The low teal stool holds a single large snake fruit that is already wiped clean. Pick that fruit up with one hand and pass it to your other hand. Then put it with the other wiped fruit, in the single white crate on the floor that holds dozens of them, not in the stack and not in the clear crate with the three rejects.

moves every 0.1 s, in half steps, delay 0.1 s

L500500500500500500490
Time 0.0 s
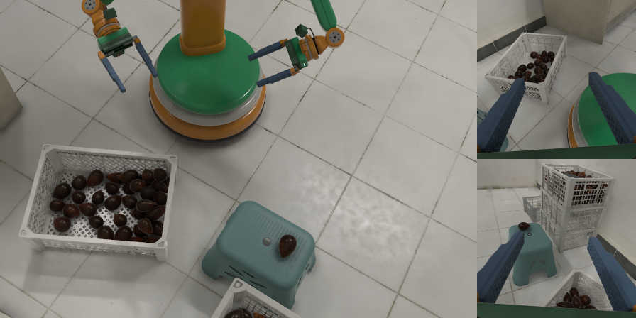C563 R457767438554521419417500445080e452728520 L531786466411539477475499597080e563737517

R500496478502500500500 L510488480500496500500
R501490442504500502500 L525468450500488500500
R501484414506500504500 L535452426500480500500
R499478400508502506500 L541444412500476500500
R497472396508504506500 L543440406500472500500
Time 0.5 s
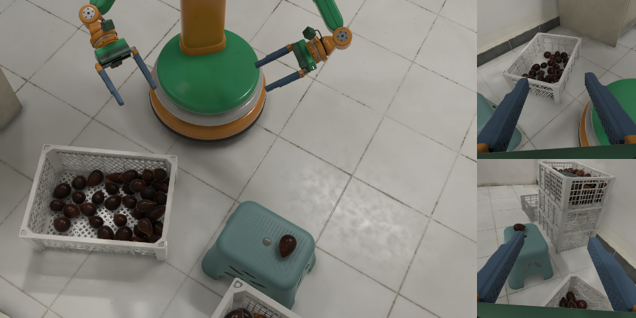C563 R457764422554526420417500444080e446731512 L538777451414539467464499593070e565736513

R495470396510504506500 L541438408500470500500
R493466398512502506500 L539436406498468500500
R491462400512502508500 L539434404498466500500
R487456404512504510500 L537434406498464502500
R483450408514506510500e465484404 L535434408498462502500
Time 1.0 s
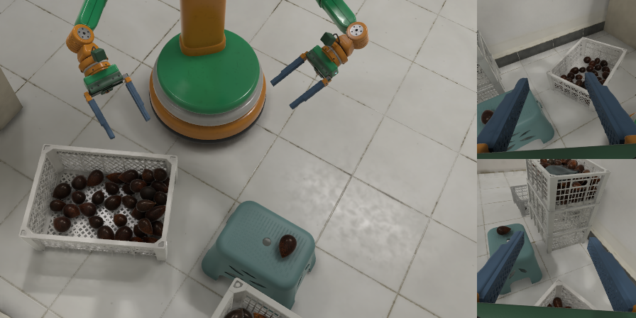C563 R455755394551539423416501445080e432732490 L548760426427540444438499579070e567735504

R477440416516504510500 L535432408498460500500
R469432426518504512500 L533430408498460500500
R461424440520506514500 L529428410498460500500
R454416455520506514500 L527426410498458500500
R450410477518504514500 L525426412498460500500
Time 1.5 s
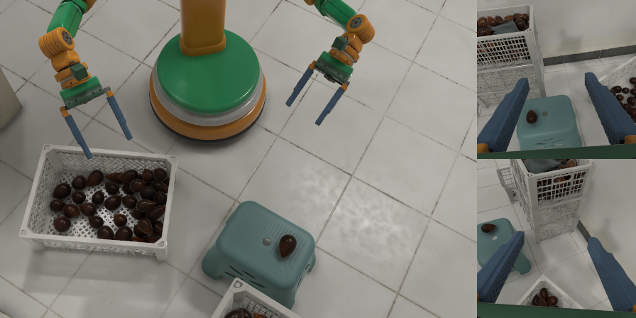C563 R446737375543558431415501448080e423718465 L556741401452541422415499552070e566733492

R448406495516504512500 L523424412498460500500
R446408513516504510500 L519422414498462500500
R448412529514502508500 L515422420498464498500
R454426533510502508500 L511432430498470498500
R466444530506502506500 L509446448498478500500e467462450
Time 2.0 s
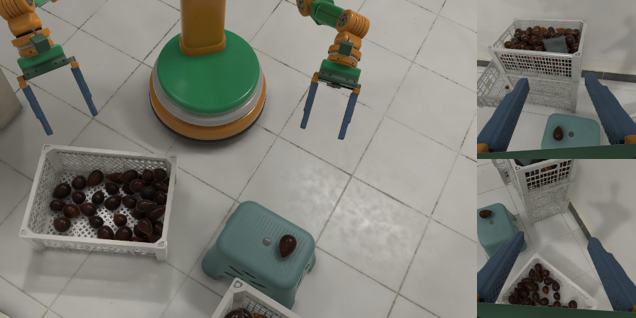C563 R432713379535571439413500451080e416699458 L561721379479541411403500523070e561723474

R482466522 L504466468498486500500e466474466
R494486510 L500486488
hold
hold
hold
hold
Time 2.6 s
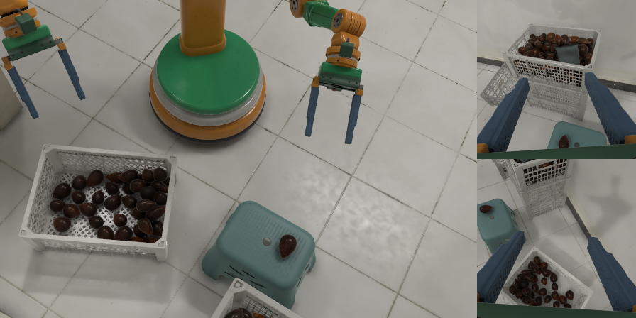C563 R430709381534572439413500451080e415697458 L561717374485540410401500517070e557720470

hold
R504498504 L502500504
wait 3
R500500502 L500500502
R500506502 L500506502
R502514504e500514498 L500514502e500514500
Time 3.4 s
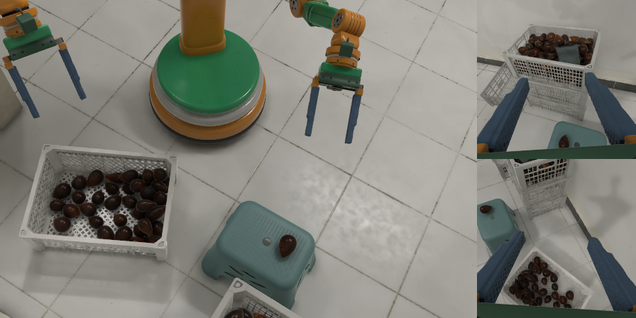C563 R430709381534572439413500451080e415697458 L561717374485540410401500517070e557720470

R502524504e500524498 L502524502e500526498
R502534502e500534496 L502532502e500536498
R502540502e502540498 L500540502e500540500
R500548504e500546500 L500550502e498544502
R500550504e500546502 L502552502e498544502
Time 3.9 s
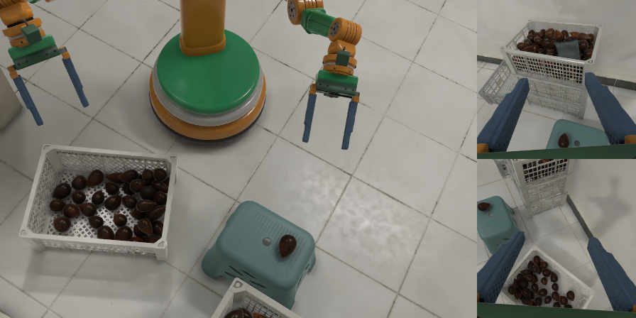C563 R430719382534572439413500451080e415707459 L561728374485540410401500517070e557730470

R502546502e502542500 L502544502e500542500
R502540502e502540498 L502538502e500540500
R502540502e502540498 L500540502e500540500
R502536502e502538498 L500538502e500538500
R500536504e502536498 L500536502e500538498
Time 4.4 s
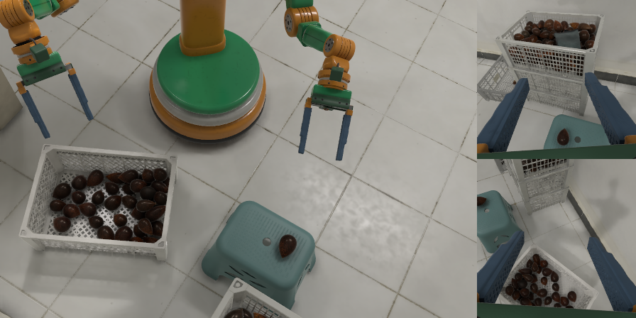C563 R430731381534572439413500451080e415718459 L561740374485540410401500517070e557741471

R500538504e500540498 L502538502e500540498
R502542502e502542498 L502542502e500542500
R502540502e502540498 L500540502e500540500
R502536502e500538498 L500538502e500538498
R500538502e500540498 L500540502e500540498
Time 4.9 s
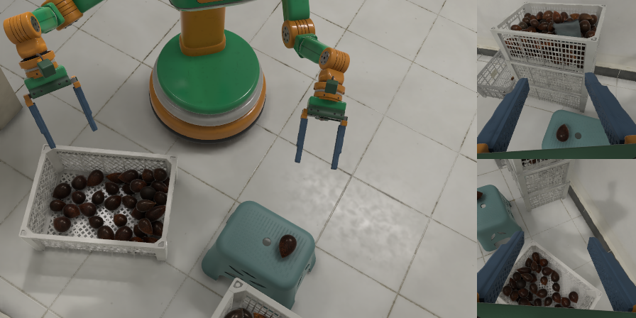C563 R430741382534572439413500451080e415729459 L561749375485540410401500517070e557752471

R500542502e502542498 L502540502e500542500
R502542502e502542498 L502540502e500540500
R502540502e500540498 L500540502e500540500
R500538502e500538498 L500540500e500540498
R500538504e500540498 L500540500e500542498
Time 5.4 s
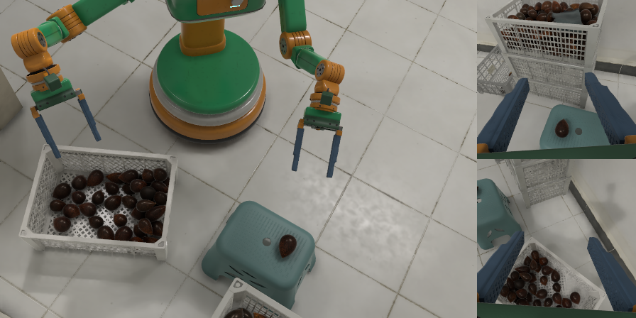C563 R430752382534572439413500451080e415740459 L561761375485540410401500517070e557764470

R502540504e502542498 L500540502e500542500
R502540502e502542498 L502540502e500540500
R500542502e502540498 L502542502e500540500
R500538502e500538498 L500536502e500538498
R502530502e502534494 L500530502e500536496
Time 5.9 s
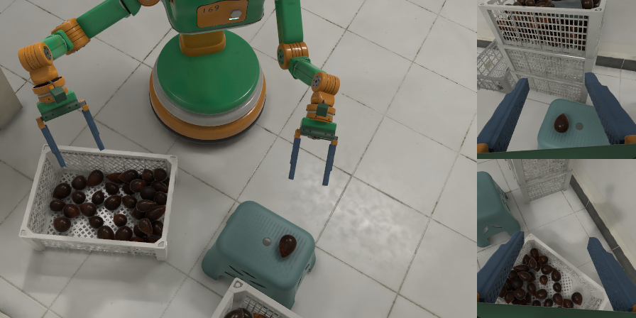C563 R430764382534572439413500451080e415752459 L561773375485540410401500517070e557775470

R502518502e502524494 L500520502e500528496
R500508502
R500502502
hold
hold
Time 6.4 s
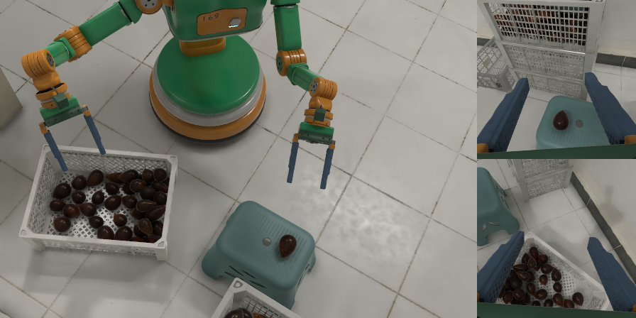C563 R430767382534572439413500451080e415755458 L561775375485540410401500517070e557778470

hold
hold
R500502502 L502504500
R500510502e502510498 L502512500e500512500
R502520502e502522496 L500522502e500524500
R502530502e502532496 L500530502e500532500
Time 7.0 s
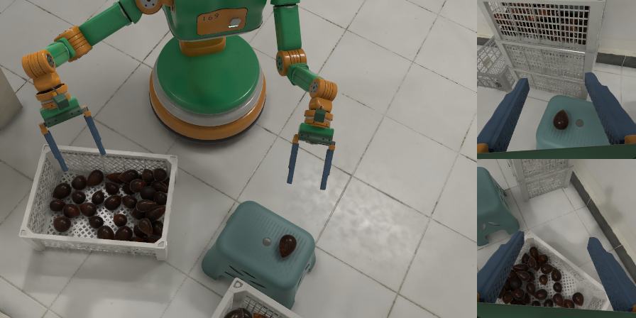C563 R430769382534572439413500451080e415757458 L561777375485540410401500517070e557781470

R500538502e500538500 L500538502e500538500
R500548502e500544502 L500546502e500544502
R500552502e500546502 L500550500e498546502
R502548502e500546500 L502548500e498544502
R502542502e502542498 L502544502e500542500
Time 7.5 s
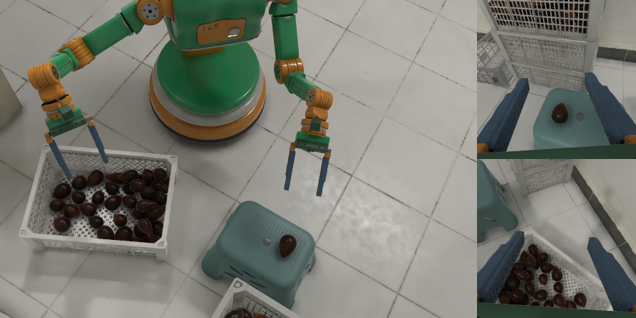C563 R430781382534572439413500451080e415769459 L561789374485540410401500517070e556792470

R502536502e502538498 L500538502e500540500
R500538502e500538498 L500538502e500540500
R500542502e500540498 L500540500e500542500
R500542502e500542498 L500542500e500542500
R500540502e502540498 L500540502e500542500
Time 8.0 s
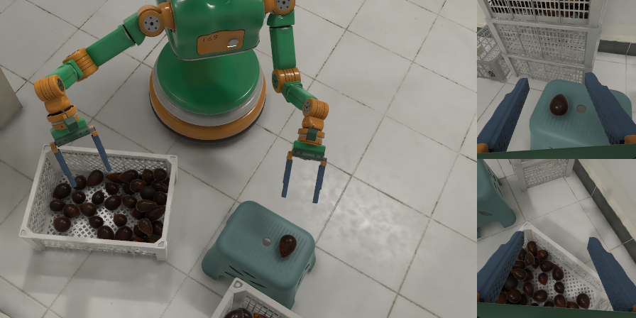C563 R430792382534572439413500451080e415780459 L561801375485540410401500517070e557804470

R502540500e502540498 L500540502e500542500
R502540500e502540498 L502540500e500540500
R500536502e500538498 L502538500e500538498
R500538502e500540498 L500538502e500540500
R500540502e500542498 L500540502e500542500
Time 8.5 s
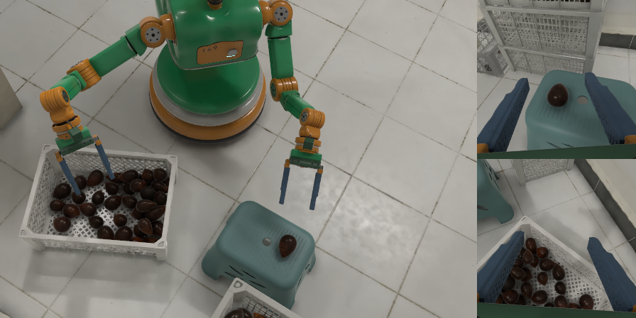C563 R430803382534572439413500451080e415791459 L561812375485540410401500517070e557815470

R502544502e500544500 L500544500e498544500
R502542502e500542498 L500542500e500542500
R500540500e502540498 L500540502e500542500
R500538500e502540498 L502540502e500542500
R500542502e500542498 L500542500e500542500
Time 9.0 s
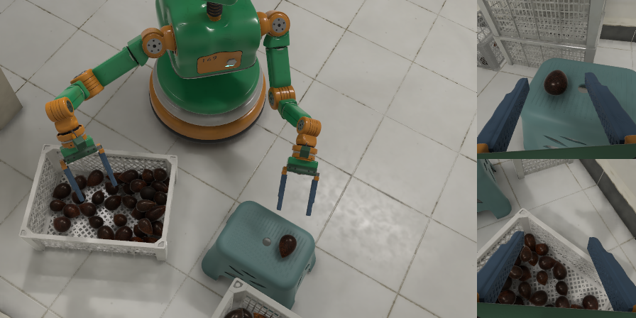C563 R430815382534572439413500451080e415803458 L561823375485540410401500517070e557826470

R500542502e500542500 L500540500e500542500
R500538502e502540498 L500538502e500540498
R502528502e502534494 L500530502e500538498
R502520500e502526494 L500520500e502528496
R500512500 L502512500e500514498
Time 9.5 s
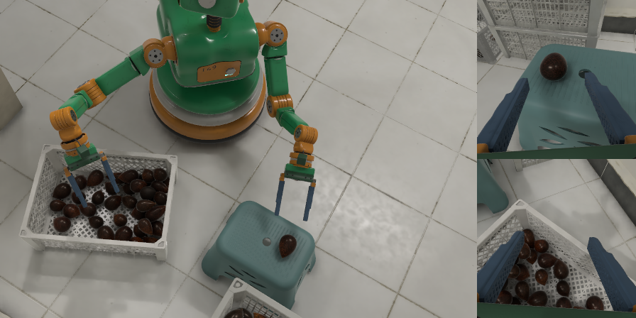C563 R430824382534572439413500451080e415813458 L561833375485540410401500517070e557836470

Le500504500
hold
hold
L498510472500502500497
L497518444
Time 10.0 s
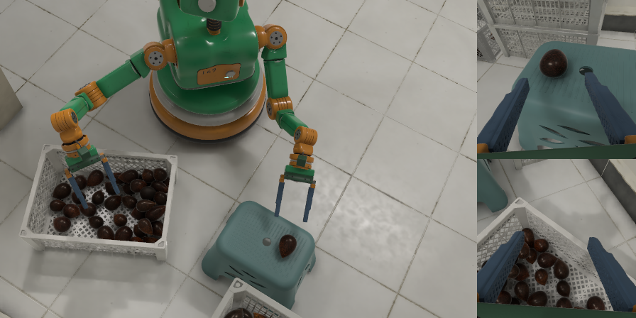C563 R430825382534572439413500451080e415813458 L561835372484540410401500517067e557835469

L495524434500502500497
L493526436
L493522450500500498497
L494516466
L498508482498498500497
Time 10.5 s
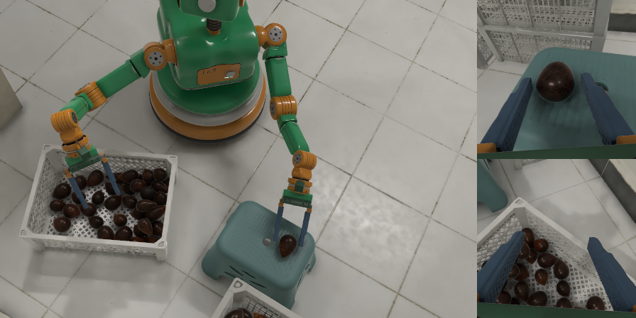C563 R430825382534572439413500451080e415813458 L560841357483541410402500519058e558821460

hold
L500498500500500500497
hold
L500500502500500500497
L502500502
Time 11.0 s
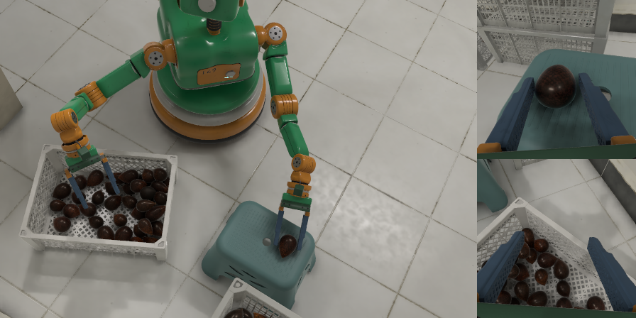C563 R430825382534572439413500451080e415813458 L560841356483541410402500518052e558819460

L500500502500500500497
hold
L500500502500500500497
hold
L500500500500500500497
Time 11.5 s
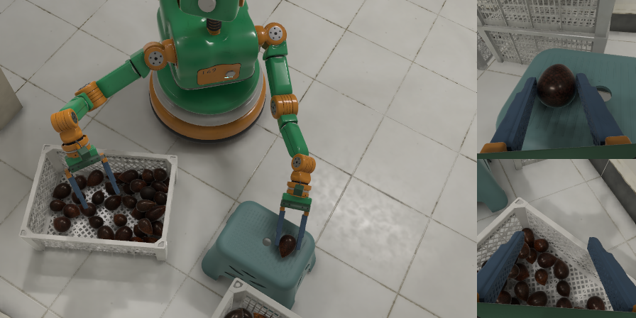C563 R430825382534572439413500451080e415813458 L560841356483541410402500518049e558819460

hold
L500500502500500500497
hold
hold
R520494512496480516490 L492470510496504498500
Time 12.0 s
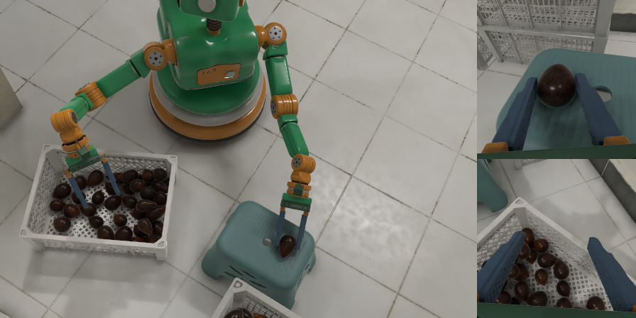C563 R430825382534572439413500451080e415813458 L560841356483541410402500518047e558819460

R540490524490458532500 L484444520492508492500
R550488529484444540500 L476442526484520480500
R550490529482436542500 L470454530476532472500
R550490529482432540500 L466462532472538468500
R550488529482430538500 L464466534470538466500
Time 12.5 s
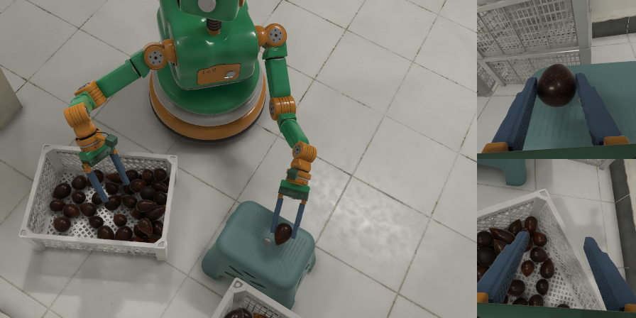C563 R442823388537576447453466419070e416812457 L553829363472531409410523536047e558828464

R548490529480430536500 L464470536470538466500
R546490527478428534500e502488494 L460474540470540466500
R546490525476428532500e502488494 L458478542470540466500
R544490524474428528500 L460480542472540466500
R544490524472428526500 L460480542472540466500
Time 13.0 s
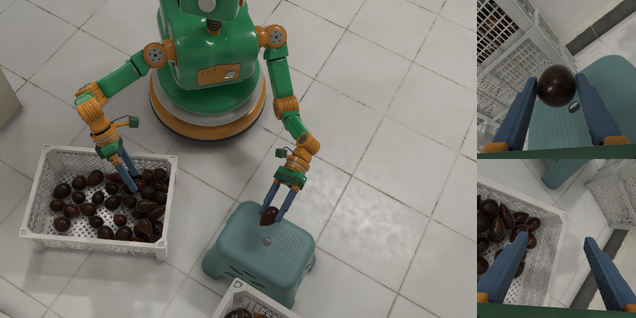C563 R454820395544579457523444421070e417809454 L542823373449521417440560552047e562832468

R544490524470428524500e502492496 L460482542470540466500
R542490524468430522500 L458486544470538466500
R542490522466432520500 L458488544470538466500
R542490522462432518500 L458488544472540466500
R542488522460432518500 L460490544472540466500
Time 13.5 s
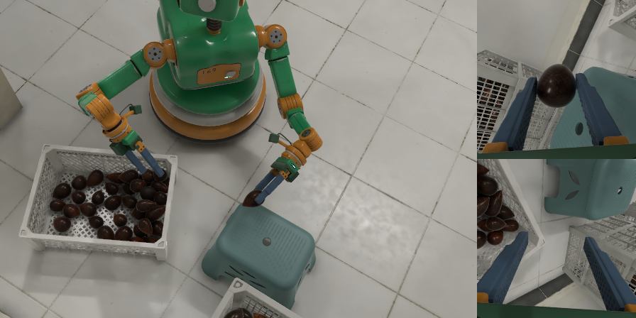C563 R466818401553576464573437474070e418809453 L531819385429521433482587547047e565831468

R542488522458434518500 L459492546470540466500
R544490522456434516500 L459494546470540466500
R542490522454436513500 L460496544472538466500
R544488522450438511500 L460498544472538466500
R546488523448440513500 L462498544472540466500
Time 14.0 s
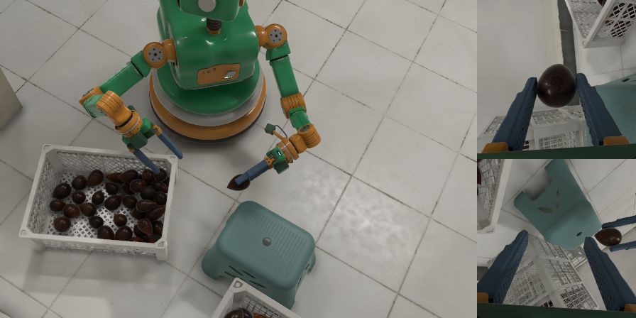C563 R477815407563570467576454546070e420812452 L520818396418532453524595521047e566828466

R546486523446442513500 L464500542472540466500
R546486523444444513500 L464502540470540466500
R548486525442446511500 L464504538470538466500
R550486525444450511500 L466506536472538468500
R548486525446456511500 L470506532474536468500
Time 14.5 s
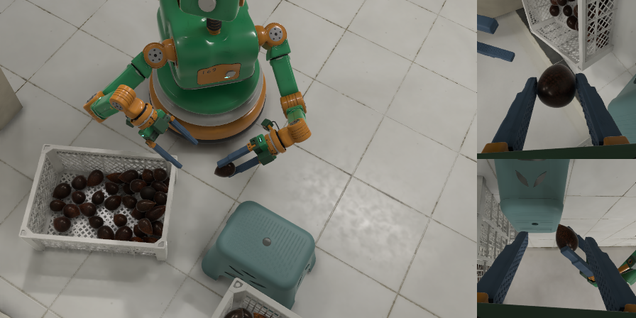C563 R490812413571562467542500591070e423815449 L511820406417549472555582483047e565821462

R542488520454466509500 L476506524480528474500
R532490516466476508500 L482506516486520482500
R518494508482486504500 L492504508492512490500
L498500502496504498497
hold
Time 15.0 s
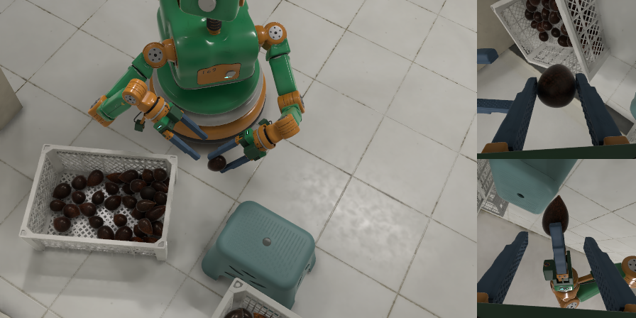C563 R497810416574558465523527594070e425816448 L507821410422559479562570464047e563818460

L500500500500500500500
L502498502
hold
hold
L500500500
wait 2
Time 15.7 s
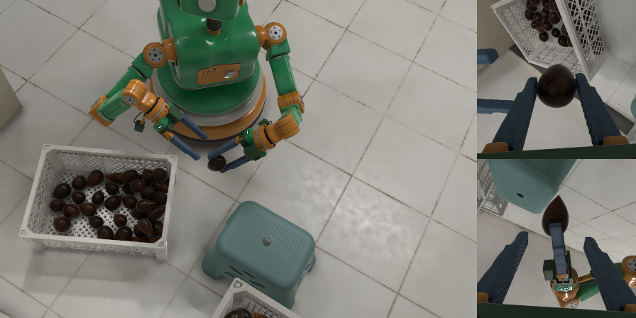C563 R497810416574558465523526594070e425816448 L507821410422559479562570464047e563818460

hold
R520516488498500500497
R538534476
R548542473500500500497
R548540477
R540532482498502500497
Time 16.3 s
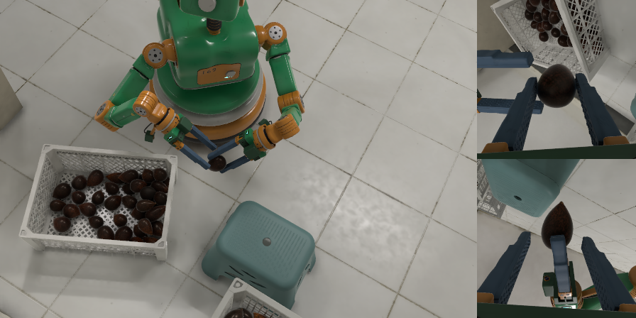C563 R507819410574558466523526594061e431821445 L507821410422559479562570464047e563818460

R528522488
R516510494498500500497
R506502498500500500500
R502500500500500500497
R500500500
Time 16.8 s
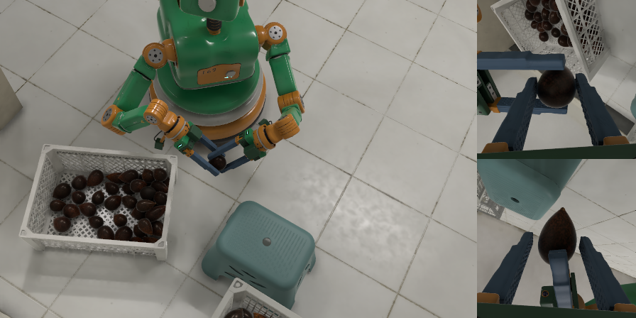C563 R510821408574558465523527593055e434823444 L507821410422559479562570464047e563818460

R500500500500500500497
hold
R500498502500500500497
hold
R500500500500500500497
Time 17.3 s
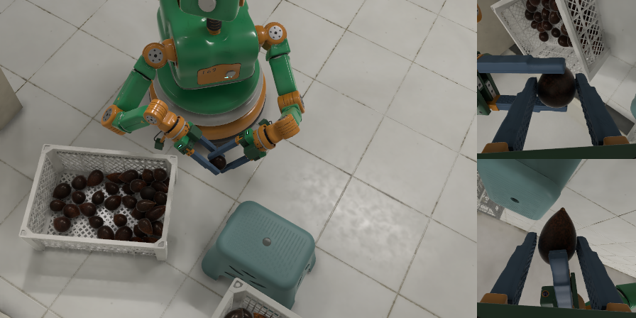C563 R510821408574558465523527594046e434823444 L507821410422559479562570464047e563818460

hold
R500500500498502500497
hold
R500498500500500500497
hold
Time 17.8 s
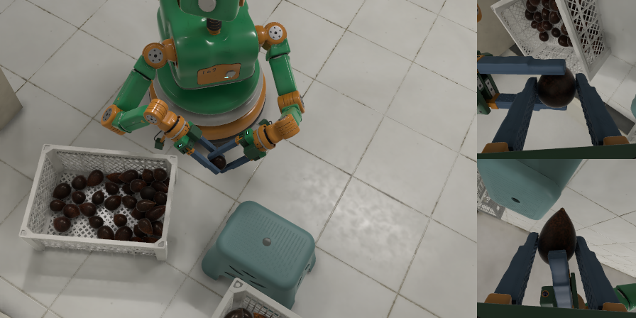C563 R510821408574558465523527593044e434823444 L507821409422559479562570464047e563818460

hold
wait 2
L500500502500500500533
hold
hold
R502500502500500500497
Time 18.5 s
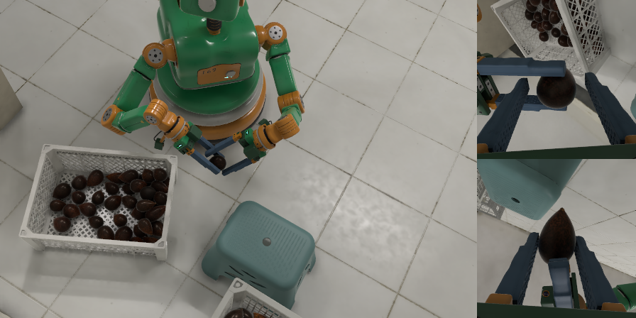C563 R510821408574558465523527593043e434823444 L507821410422559479562570464080e563818460

hold
hold
R500498500500500500497 L512490504
L532476508
R486496496 L548464513
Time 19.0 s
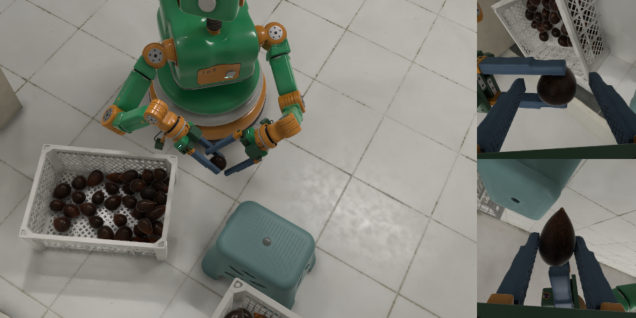C563 R510821408574558465523527594042e434823444 L511818411422559479562570464080e564816461

R464492490 L552458515
R440492473490502506500 L550456515e534468506
R418496455476506516500 L548452515e538458508
R407502445466508526500 L542454512e532454506
R403506441462510534500 L530462510e522460504
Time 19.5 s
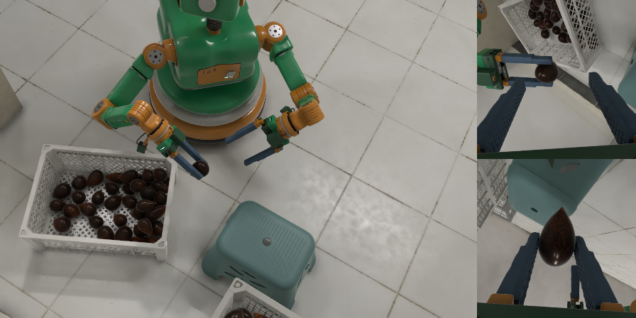C563 R493820399567558454522543588042e425820450 L523806414422559479562570464080e573807462

R401510441462510542500 L518474506
R397514443461510546500
R395520449465510550500
R392522455471510556500
R390524459475510560500
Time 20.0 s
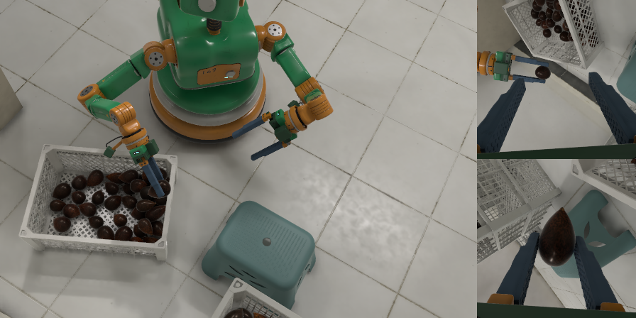C563 R462825384533563429499575566042e415815459 L525803415422559479562570464080e575804463

R388528465481510562500
R386530471489510566500
R386532479497508568500
R388536485505508570500
R388540491511508570500
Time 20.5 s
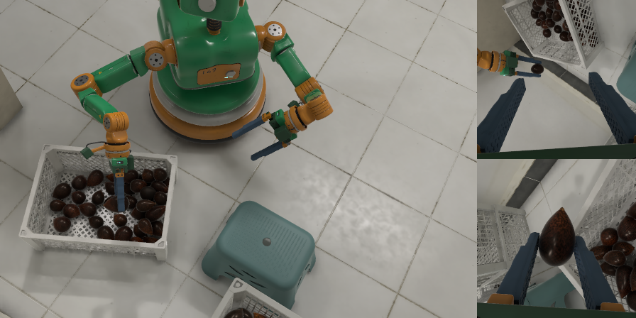C563 R432834378489567427458564565042e412810462 L525803415422559479562570464080e575804463

R392544497521506570500
R396550503531506568500
R406560507541506562500
R418570511547504555500
R434580513540502540500
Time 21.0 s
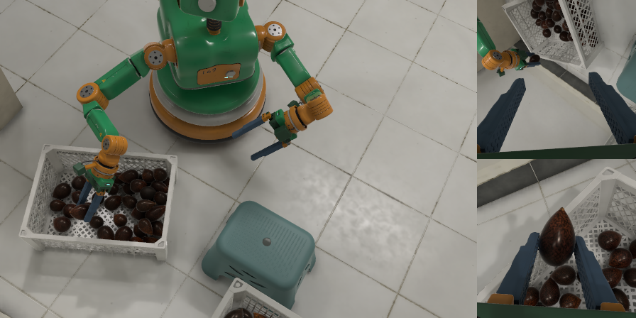C563 R409849378451571449439514578042e418815455 L525803415422559479562570464080e575804463

R454590509522502522500
R472598506
R486600504
R494594504500500502500
R498582502
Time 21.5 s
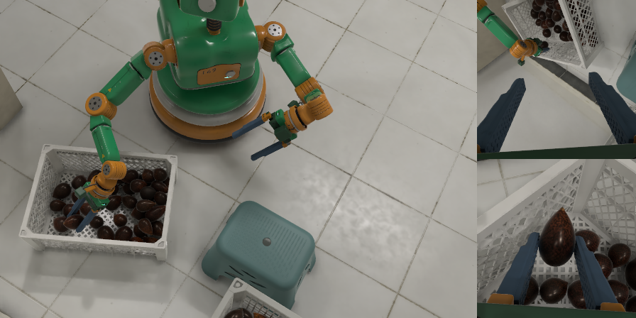C563 R401875380444571457439500580042e423824454 L525803415422559479562570464080e575804463

R500568502
R502550502
R502530500
R502512500
hold
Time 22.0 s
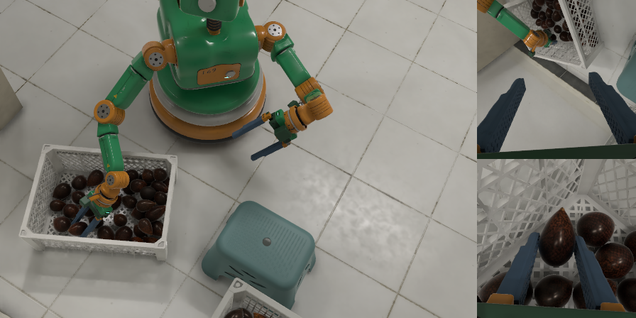C563 R401887380443570457439500579042e427828453 L525803415422559479562570464080e575804463

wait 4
R500498498
hold
hold
hold
R498500502
R498504500
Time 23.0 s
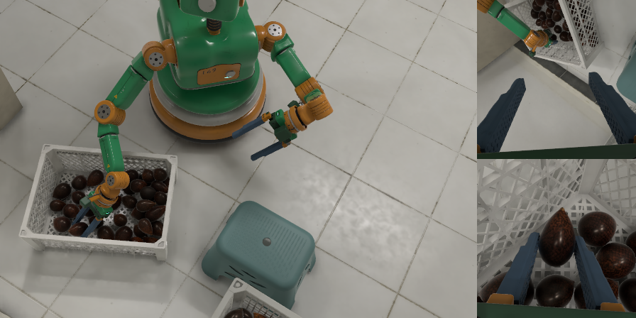C563 R401887380444570457439500579042e427829453 L525803415422559479562570464080e575804463

R498506500
R498506500
R498506500
R498506500
R498506498
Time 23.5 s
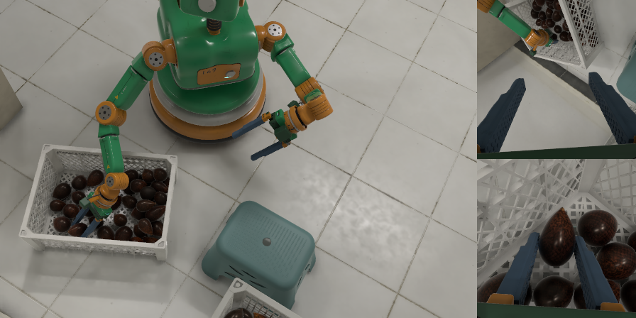C563 R400889380444570457439500579042e428829453 L525803415422559479562570464080e575804463

R500506500
R500506500
R500506500
R500506500
R502508500
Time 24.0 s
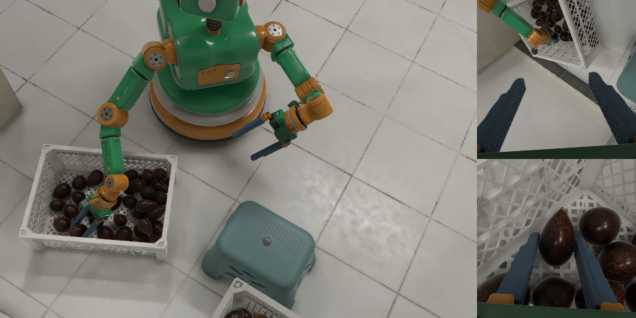C563 R400891379444570457439500579042e429830452 L525803415422559479562570464080e575804463

R500508502
R500498500
hold
hold
hold
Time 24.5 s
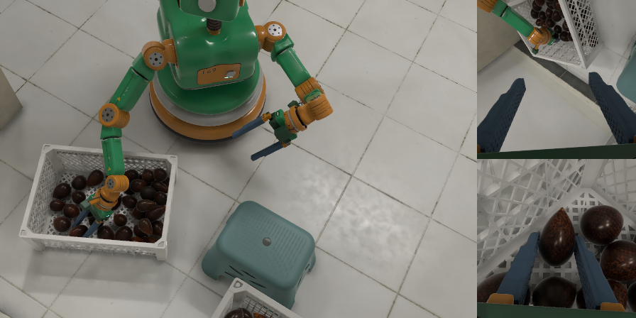C563 R400892379444570457439500579042e430830452 L525803415422559479562570464080e575804463

hold
hold
R500498502500500500511
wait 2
R500472500
R500436500
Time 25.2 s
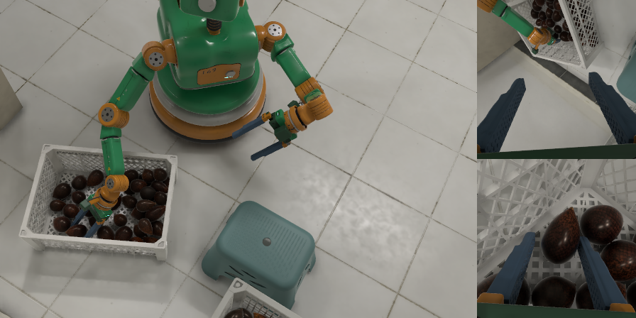C563 R400891380444571457439500579053e428830453 L525803415422559479562570464080e575804463

R500408500
R498394500
R496388498
R494386498500500500527
R492394496
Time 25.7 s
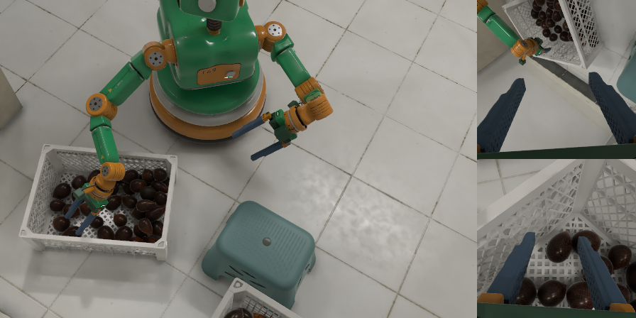C563 R400865379444571457439500579055e420819454 L525803415422559479562570464080e575804463

R488410494
R490440494
R496474498
hold
R500498500
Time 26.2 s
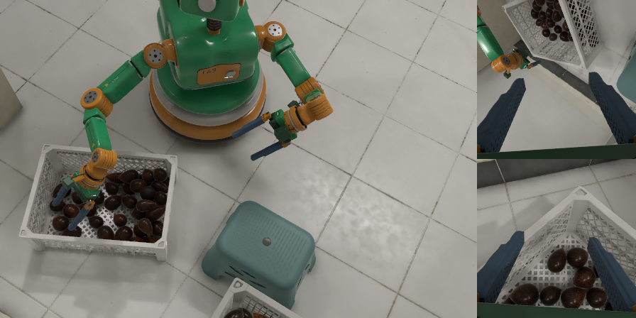C563 R398849378444571457439500579080e420815453 L525803415422559479562570464080e575804463

hold
hold
hold
hold
hold
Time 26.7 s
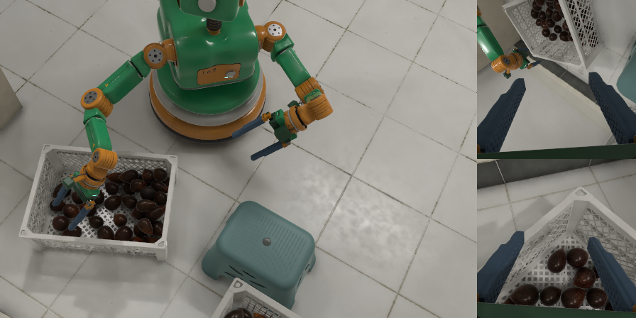C563 R398849378444571457439500579080e420815453 L525803415422559479562570464080e575804463

hold
hold
